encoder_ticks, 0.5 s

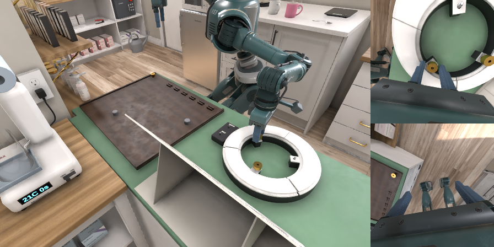R joints 120 18 -92 90 -61 97 -107, 415 -28 233, 0 0 -100, 0 -100 0, 110. L joints 106 147 -83 95 77 -107 96, -36 662 52, -1 1 -100, 50 86 0, 36. Torso joints 302. Base. Camera 130 1200 559, 11 -75 -65, -99 -11 -5
3413,2255,996,3070,1349,3149,828,110,3260,3716,1100,3132,2921,835,3136,36,302,0,0,2048

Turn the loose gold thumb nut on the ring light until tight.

3413,2255,996,3071,1349,3149,829,110,3263,3716,1102,3127,2923,834,3759,0,301,0,0,2048
